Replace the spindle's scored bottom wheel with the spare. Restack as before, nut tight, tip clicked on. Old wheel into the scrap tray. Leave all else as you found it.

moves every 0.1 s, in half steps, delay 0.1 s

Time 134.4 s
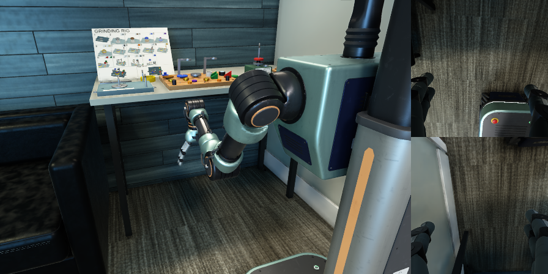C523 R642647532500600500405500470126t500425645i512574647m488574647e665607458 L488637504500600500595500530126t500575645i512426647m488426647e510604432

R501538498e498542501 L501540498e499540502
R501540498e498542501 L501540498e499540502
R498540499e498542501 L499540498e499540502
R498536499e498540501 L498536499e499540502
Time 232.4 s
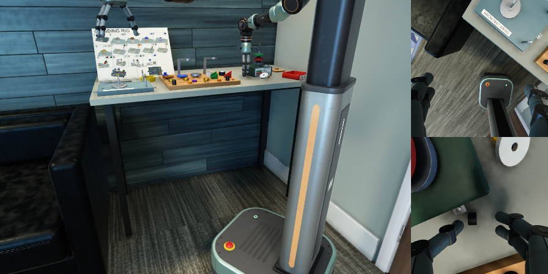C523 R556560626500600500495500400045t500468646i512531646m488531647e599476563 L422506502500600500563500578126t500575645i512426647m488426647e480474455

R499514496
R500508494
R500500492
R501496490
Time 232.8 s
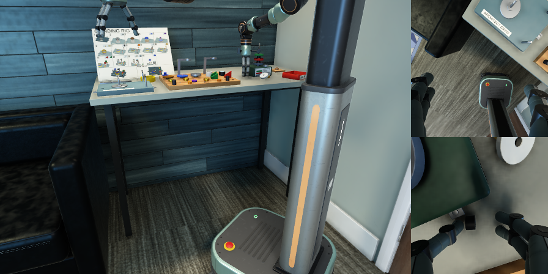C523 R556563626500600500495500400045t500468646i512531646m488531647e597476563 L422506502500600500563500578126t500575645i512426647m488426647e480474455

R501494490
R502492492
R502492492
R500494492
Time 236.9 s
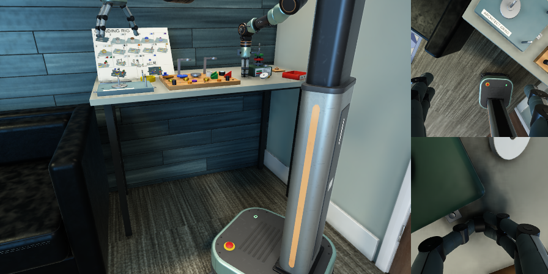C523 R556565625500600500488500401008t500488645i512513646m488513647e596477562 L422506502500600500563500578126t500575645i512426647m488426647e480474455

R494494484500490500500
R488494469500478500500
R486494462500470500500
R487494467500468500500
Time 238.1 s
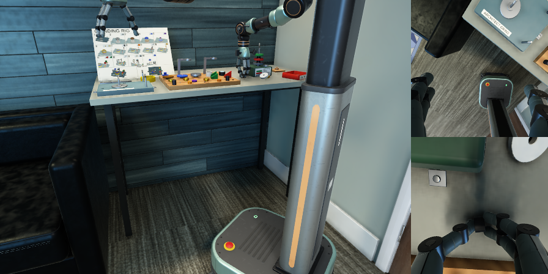C523 R551564615500600500546500411009t500487645i512513646m488513647e598480556 L422506502500600500563500578126t500575645i512426647m488426647e480474455

R498498487500462500500
R496498486500464500500
R496498486500464500500
R496498486500464500500
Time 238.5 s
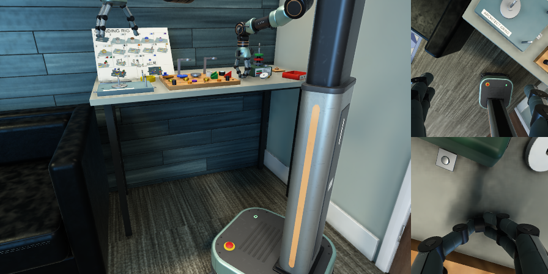C523 R550565613500600500568500427009t500487645i512513646m488513647e599481554 L422506502500600500563500578126t500575645i512426647m488426647e480474455

R496498486500464500500
R496498486500464500500
R496498486500462500500
R496498486502462501500
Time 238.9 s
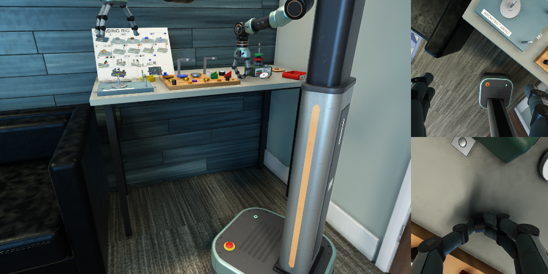C523 R549565610500600500586500448009t500487645i512513646m488513647e599482552 L422506502500600500563500578126t500575645i512426647m488426647e480474455

R496498486502464501500
R495498488500466500500
R497500491500478500500
R497502495500488500500t500504499i500497499m500496499
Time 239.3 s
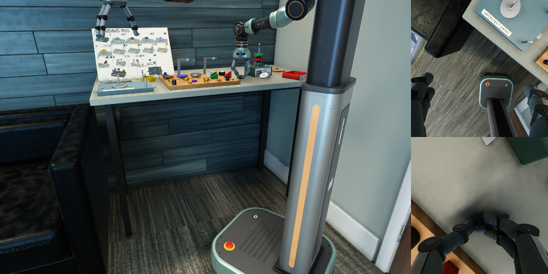C523 R548565608500600500596500473009t500487645i512513646m488513647e599483551 L422506502500600500563500578126t500575645i512426647m488426647e480474455

Rt500501500i500499500m500499500
R501498498t500499500i500501500m500501500
Rt500498500i500502500m500502500
Rt500497500i500504500m500503500
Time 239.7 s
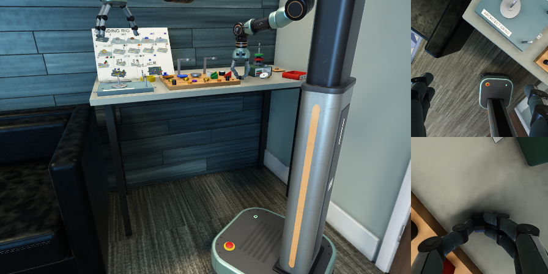C523 R547565607500600500598500478010t500486646i512514647m488514647e599483550 L422506502500600500563500578126t500575645i512426647m488426647e480474455

Rt500496500i500505500m500504500
Rt500491500i500508500m500508500
hold
hold
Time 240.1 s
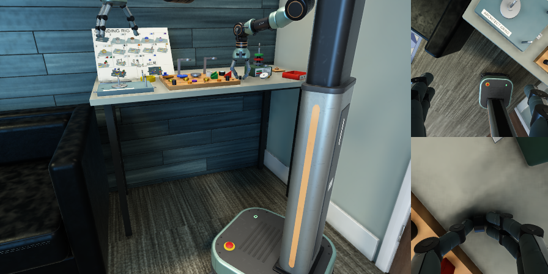C523 R547565607500600500598500478020t500481646i512519647m488518647e599483550 L422506502500600500563500578126t500575645i512426647m488426647e480474455

hold
hold
hold
R501498498500540500500t500497500i500502500m500502500
R501498498500582500500
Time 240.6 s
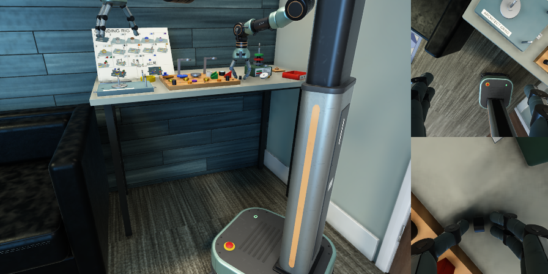C523 R547565607500600500598500478030t500476646i512523647m488523647e599483550 L422506502500600500563500578126t500575645i512426647m488426647e480474455

R500498500500602500500t500498500i500502500
R500498500500600500500
R500498500500600500500
R501498498502600501500
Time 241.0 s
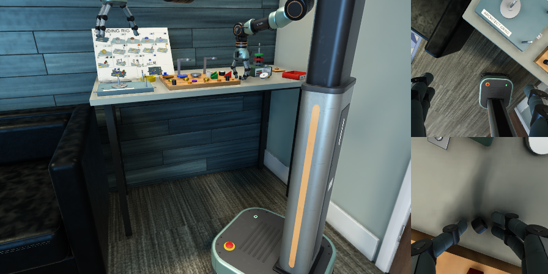C523 R547565607500600500563500422034t500474646i512525647m488525647e598483551 L422506502500600500563500578126t500575645i512426647m488426647e480474455

R501496498502602501500
R502498499500596500500
R502498499500562500500
hold
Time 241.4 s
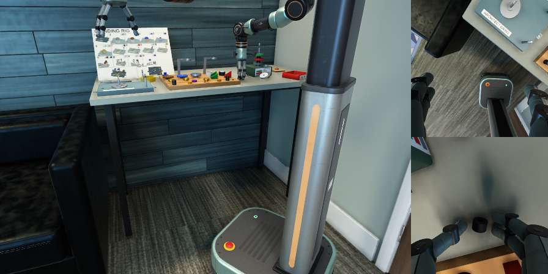C523 R547565608500600500496500400034t500474646i512525647m488525647e598483551 L422506502500600500563500578126t500575645i512426647m488426647e480474455

hold
hold
R498498499500502500500
R498498499500504500500t500505500i500495500m500495500
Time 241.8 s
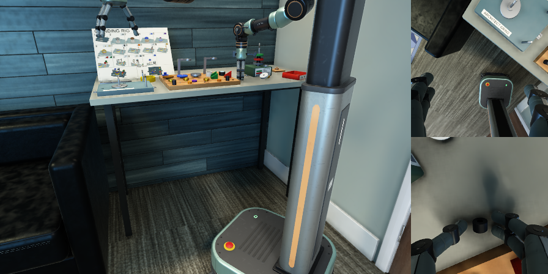C523 R547565608500600500486500401034t500474646i512525647m488525647e598483550 L422506502500600500563500578126t500575645i512426647m488426647e480474455

Rm500494500
Rt500506500i500495500m500494500
Rt500506500i500495500m500494500
Rt500506500i500495500m500494500
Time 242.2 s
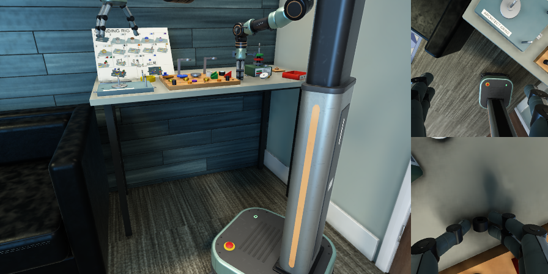C523 R547565608500600500484500401023t500479646i512520647m488519647e598483551 L422506502500600500563500578126t500575645i512426647m488426647e480474455

Rt500506500i500495500m500494500
Rt500506500i500495500m500494500
Rt500500499i500500499m500494500
Ri500500499m500493499
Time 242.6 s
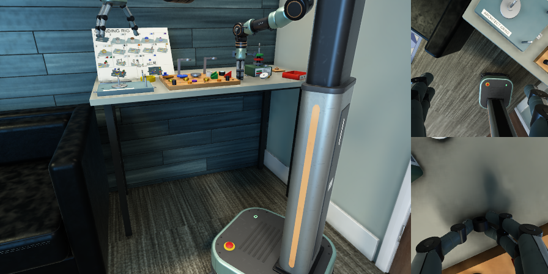C523 R547565608500600500484500401014t500484646i512517647m488513647e598483551 L422506502500600500563500578126t500575645i512426647m488426647e480474455

Rm500493499
Rm500494500
Rt500504499i500497499m500498499
Rt500507498i500495499m500497498
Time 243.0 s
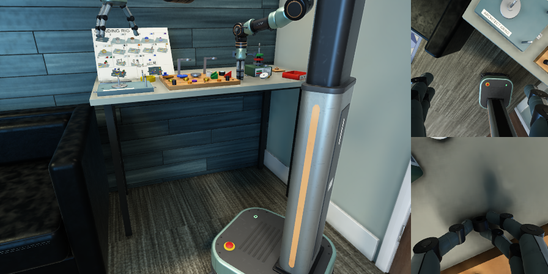C523 R547565608500600500484500401012t500483645i512518647m488506647e598483551 L422506502500600500563500578126t500575645i512426647m488426647e480474455

Rt500505499i500496499m500500499
Ri500495499m500500499
hold
Ri500494498m500499500
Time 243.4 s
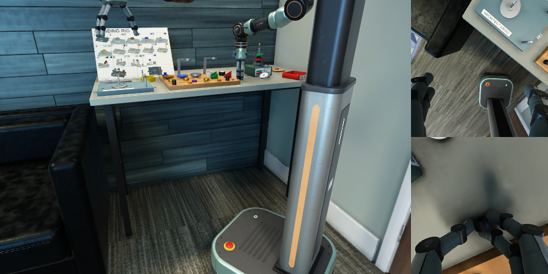C523 R547565608500600500484500401009t500485645i512518647m488505645e598483551 L422506502500600500563500578126t500575645i512426647m488426647e480474455

hold
Rt500504499
R501496498499502502500
R502490499501504511500t500505498i500494498
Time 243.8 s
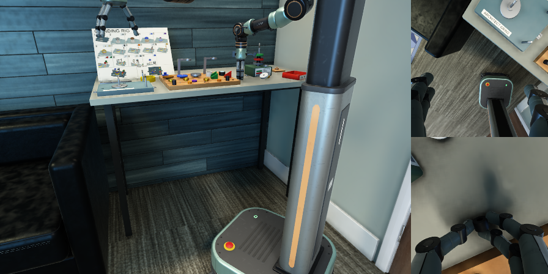C523 R547565608500600500484500401009t500485645i512517647m488504645e598483551 L422506502500600500563500578126t500575645i512426647m488426647e480474455

R505486497501504519500m500499499
R505490497501504523500t500505498i500493498
R505494497501504523500
R505496497501506523500m500499500
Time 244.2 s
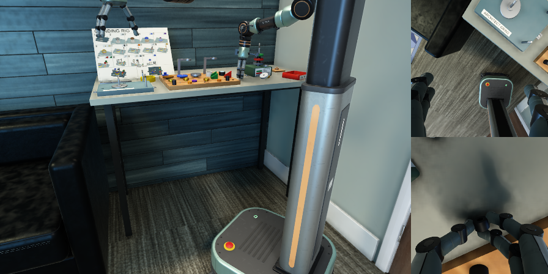C523 R547564608487599501481499402008t500486645i512517647m488504645e605482550 L422506502500600500563500578126t500575645i512426647m488426647e480474455

R503498497499506523500t500505498
R502498499499504523500i500492498
R503498497501504525500t500506498
R505500497501506530500m500498499
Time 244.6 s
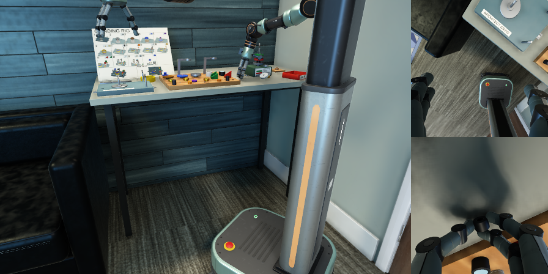C523 R547563608470595502478495403007t500486645i512517647m488503645e613480550 L422506502500600500563500578126t500575645i512426647m488426647e480474455

R507500496501506532500
R507500496500506535500i500491497
R506500495501508538500t500506498
R506502495501510538500
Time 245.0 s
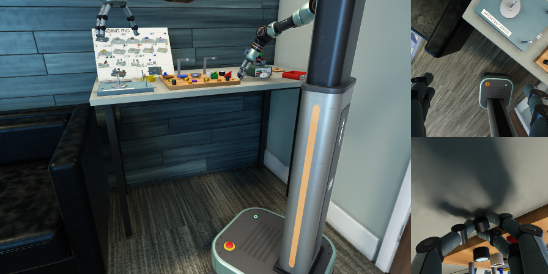C523 R548564607448585504476490404007t500486645i512517647m488503645e622478550 L422506502500600500563500578126t500575645i512426647m488426647e480474455

R504500495501508538500t500507498
R504500495501508538500i500490496
R504500495502508536500m500498499
R505500497501506532500
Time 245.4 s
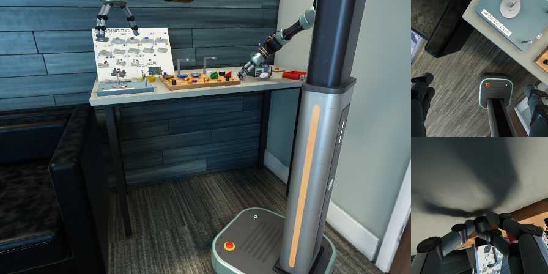C523 R548564607428568509473483405007t500486645i512517647m488503645e625477548 L422506502500600500563500578126t500575645i512426647m488426647e480474455

R503498497502506528500t500508497i500490497
R499498496502504521500
R501500496501504517500
R501502498501502511500i500489496m500498499
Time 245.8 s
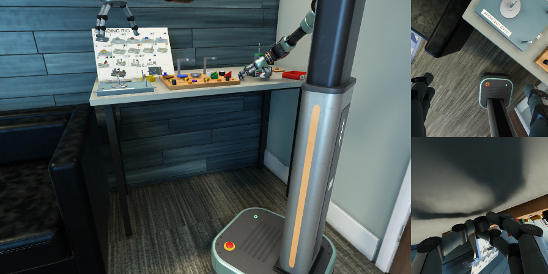C523 R549564607417554512473479406007t500486645i512517647m488503645e623478546 L422506502500600500563500578126t500575645i512426647m488426647e480474455

R501506498
hold
Ri500490497
hold
hold
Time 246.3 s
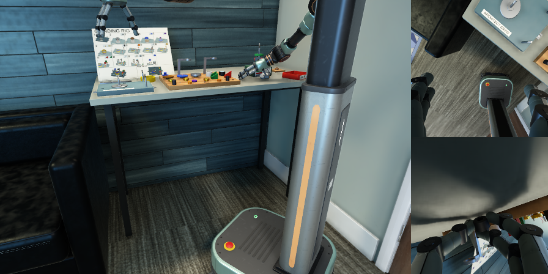C523 R549565607415551513473478406006t500486645i512517647m488502644e620479547 L422506502500600500563500578126t500575645i512426647m488426647e480474455

Rt500504499i500495499m500499500
Rt500499500i500499500m500500501
Rt500498500i500501500m500502500
Rt500498500i500503500m500503500
Rt500497500i500504500m500505500
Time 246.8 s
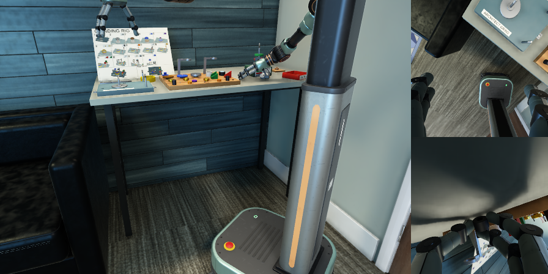C523 R549565607415551513473478406009t500484646i512518647m488503645e621479547 L422506502500600500563500578126t500575645i512426647m488426647e480474455

Rt500493500i500509500m500513501
Rt500493500i500510500m500516502
hold
Rt500496500i500500499m500508501
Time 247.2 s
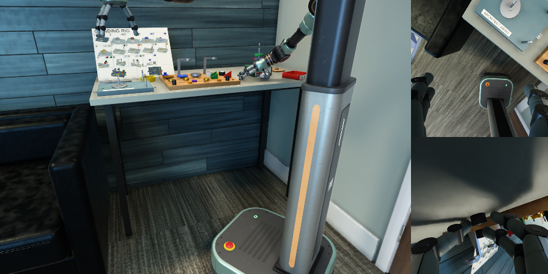C523 R549565607415551513473478406023t500479645i512525647m488514646e621479547 L422506502500600500563500578126t500575645i512426647m488426647e480474455

Rt500496500i500496500m500504500
Ri500495500
hold
Rm500501500
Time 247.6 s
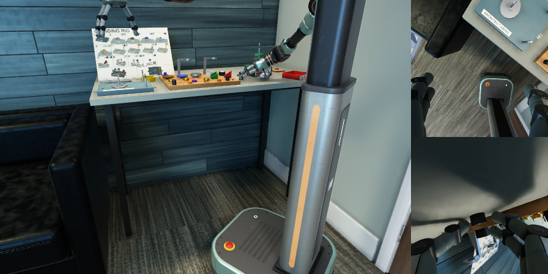C523 R549565607415551513473478406029t500477645i512524647m488522646e621479547 L422506502500600500563500578126t500575645i512426647m488426647e480474455

Rt500497501
hold
R501492498498502493500
R501476498494504479500
R499468498490506472500t500499500
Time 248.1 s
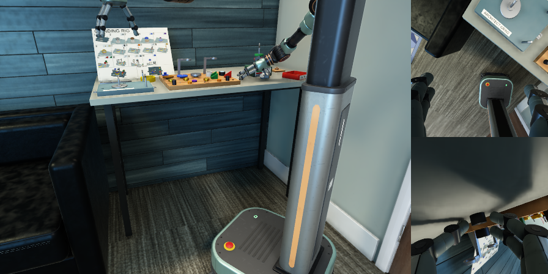C523 R549565607416553513472478406030t500475645i512523647m488522646e622479546 L422506502500600500563500578126t500575645i512426647m488426647e480474455

R499474498491508468500t500502500
R497484497490510466500
R496486499490510466500
R498490499490510466500
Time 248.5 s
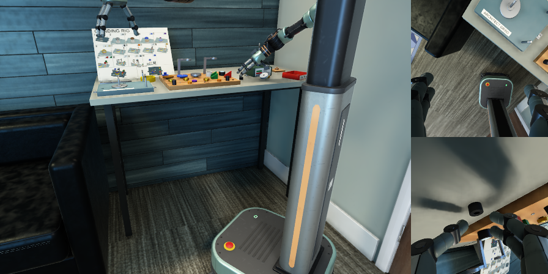C523 R549560607431571512462480410030t500475646i512523647m488522646e630475546 L422506502500600500563500578126t500575645i512426647m488426647e480474455

R500490500490510466500
R501490498490510466500
R500490500490510464500
R500492500490510464500
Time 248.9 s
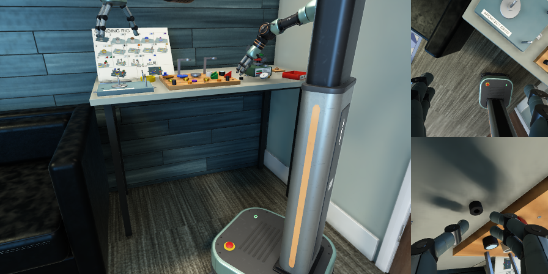C523 R549559607452587510452484414029t500476646i512523647m488522646e627476548 L422506502500600500563500578126t500575645i512426647m488426647e480474455

R498490499490508464500
R498490499490508466500
R498490499490508466500
R499492498491508466500
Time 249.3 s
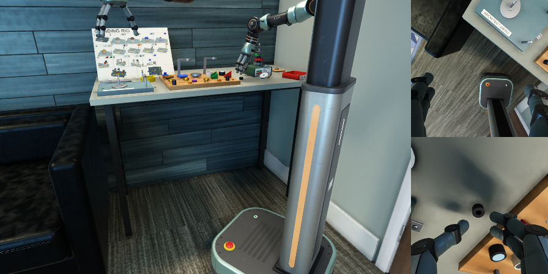C523 R549558607476597506443491418029t500476646i512523647m488522646e618479550 L422506502500600500563500578126t500575645i512426647m488426647e480474455

R498492499491508468500
R501492498492506477500
R501494498497504489500
hold
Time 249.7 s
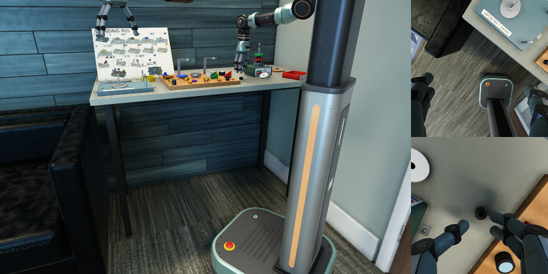C523 R549556607498600500437499422029t500476646i512523647m488522646e605482551 L422506502500600500563500578126t500575645i512426647m488426647e480474455

hold
hold
R499510498
R499522498
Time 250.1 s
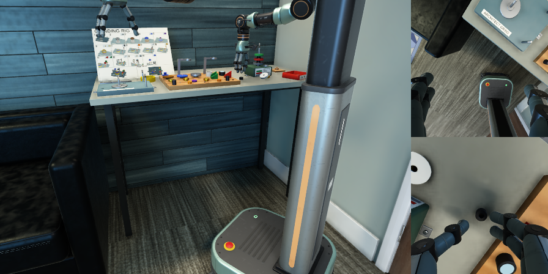C523 R549556607500600500437500423029t500476646i512523647m488522646e604482551 L422506502500600500563500578126t500575645i512426647m488426647e481474455

R499528498
R501528496
R501526496
R501520498
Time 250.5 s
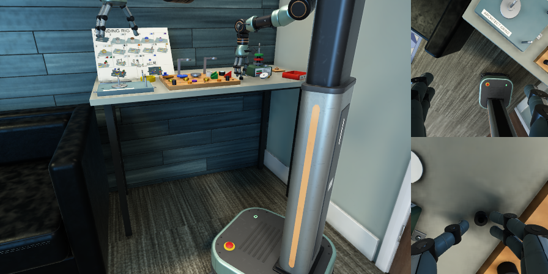C523 R549562607500600500437500423029t500476646i512523647m488522646e602483550 L422506502500600500563500578126t500575645i512426647m488426647e480474455

R501510498
hold
hold
Rt500505500i500496500m500496500
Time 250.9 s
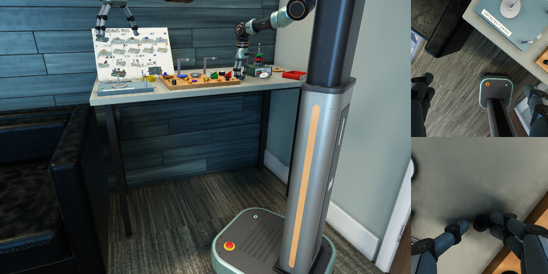C523 R549565607500600500437500423029t500476646i512523647m488522646e600483550 L422506502500600500563500578126t500575645i512426647m488426647e480474455

Ri500495500m500495500
Rt500506500i500495500
Rt500505500i500495500m500495500
Rt500505500i500495500m500495500
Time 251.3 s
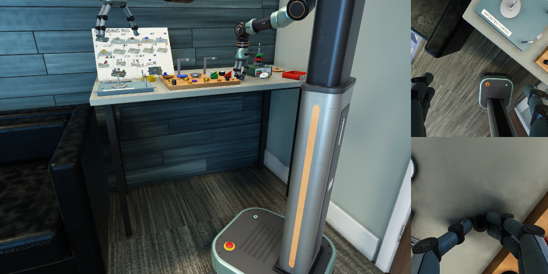C523 R549565607500600500437500423019t500482646i512518647m488518646e600483550 L422506502500600500563500578126t500575645i512426647m488426647e480474455

Rt500505500i500495500m500495500
Rt500501500i500498500m500495500
Rt500503498i500498499m500498499
Rt500508497i500494498m500495498
